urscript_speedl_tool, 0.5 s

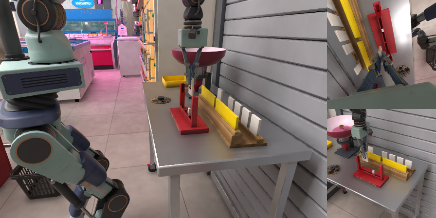R 105 182 757, 1 100 0, -99 1 -14, 7. Base. Camera 1076, 0 37 93, 100 1 0

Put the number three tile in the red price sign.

speedl(in_tool([-0.008, 0.014, 0.000, -0.02, -0.01, 0.00]), a=5)
rq_move(255)
set_base([0.000, 0.000, 0.000])
